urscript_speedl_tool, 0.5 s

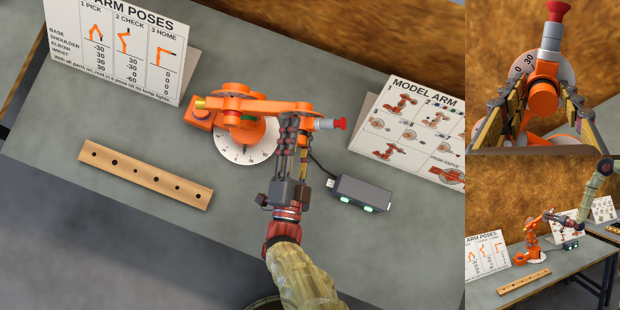R 150 1074 240, 16 0 99, 73 67 -12, 45. Base. Camera 1417, 0 99 17, 100 0 0

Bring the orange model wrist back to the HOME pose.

speedl(in_tool([-0.002, 0.042, -0.036, -0.16, 0.20, 0.65]), a=5)
rq_move(190)
set_base([0.000, 0.000, 0.000])
